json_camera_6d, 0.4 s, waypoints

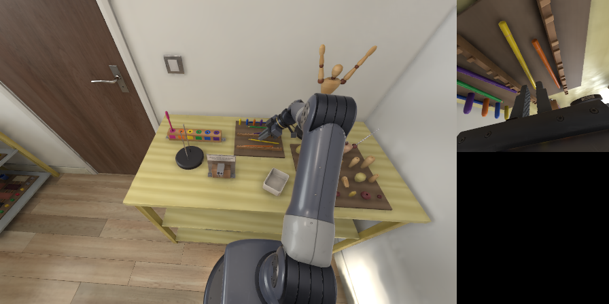R 168 -78 874, -56 43 71, -22 75 -63, 14. Base. Head 4 50. Camera 662, 0 -64 -77
{"arm": {"position": [0.168, -0.078, 0.874], "rotation": [0.803, 0.502, 0.322, -0.216, 0.748, -0.627], "gripper": 0.014}, "base": [0.000, 0.000, 0.000], "head": [0.070, 0.871]}

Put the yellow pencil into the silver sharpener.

{"arm": {"position": [0.169, -0.065, 0.889], "rotation": [0.803, 0.502, 0.322, -0.216, 0.748, -0.627], "gripper": 0.014}, "base": [0.000, 0.000, 0.000], "head": [0.070, 0.868]}
